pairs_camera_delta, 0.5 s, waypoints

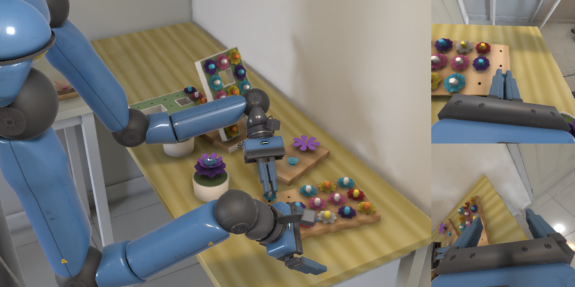R 193 199 1124, 71 36 61, 5 83 -56, 94. L 132 107 1379, 14 94 -30, -99 11 -13, 8. Base. Camera 922, -2 -83 -55

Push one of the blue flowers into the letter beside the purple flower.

R: position x=+0 y=-1 z=+0 rotation rx=-0.1 ry=+0.0 rz=+0.1 | L: position x=-21 y=-75 z=-9 rotation rx=-0.8 ry=-6.5 rz=-4.5 grip=-1 | base forward=+0 left=+0 turn_left=+0.0
